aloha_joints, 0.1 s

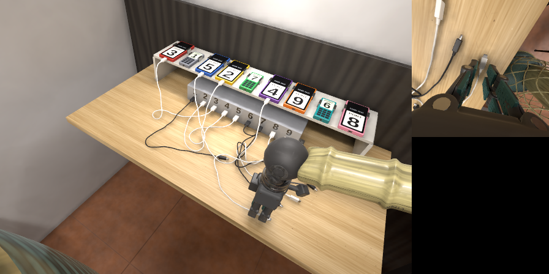R joints 116 72 46 141 80 72 -8, 458 -306 832, 0 0 -100, -96 27 0, 23. Torso joints 613. Camera 145 -172 1427, 68 7 -73, 16 -98 6
[2.024, 1.260, 0.803, 2.454, 1.395, 1.260, -0.132, 0.20, 0.613]

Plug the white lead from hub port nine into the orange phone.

[2.001, 1.250, 0.788, 2.446, 1.362, 1.233, -0.122, 0.20, 0.613]
